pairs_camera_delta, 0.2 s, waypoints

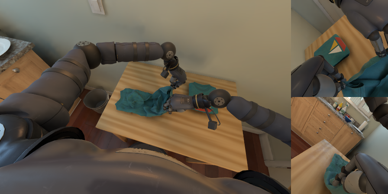R 118 74 548, -29 43 86, -94 -28 -17, 0, tips 9 56 118, 20 38 120, 3 59 130, -13 47 122, -28 49 109. L 160 -60 623, -14 45 88, -95 -31 1, 0, tips 15 -42 124, 22 -52 126, 3 -46 124, -13 -47 122, -28 -49 109. Camera 1430, 0 -49 -87

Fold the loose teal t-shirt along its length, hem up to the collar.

R: position x=+18 y=+13 z=+15 rotation rx=+0.5 ry=-0.6 rz=+0.9 thumb thumb_x=+10 thumb_y=+25 thumb_z=-16 index index_x=-2 index_y=-11 index_z=-6 middle middle_x=+2 middle_y=-22 middle_z=-11 ring ring_x=+0 ring_y=+0 ring_z=+0 little little_x=+0 little_y=+0 little_z=+0 | L: position x=+18 y=+14 z=+14 rotation rx=+0.3 ry=-1.0 rz=+0.3 thumb thumb_x=+6 thumb_y=-39 thumb_z=-24 index index_x=-5 index_y=+27 index_z=-14 middle middle_x=+2 middle_y=+9 middle_z=-6 ring ring_x=+0 ring_y=-1 ring_z=+0 little little_x=+0 little_y=-1 little_z=+0
